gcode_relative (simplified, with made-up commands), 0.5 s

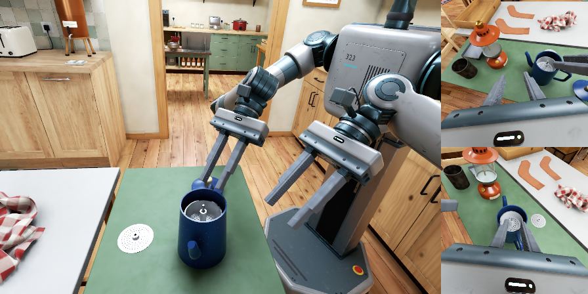R 682 73 184, 63 32 -71, 45 -89 0, 34. L 626 239 223, 71 0 -71, 1 -100 1, 51. Camera 884 441 529, -43 -74 -52, -88 47 6

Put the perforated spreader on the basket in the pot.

T1 G91 G1 X-57.3 Y-89.8 Z-30.6 A-0.5 B0.9 C-5.6 S46.8
T2 G91 G1 X80.4 Y-66.5 Z-12.6 A0.2 B0.1 C6.9 S50.7
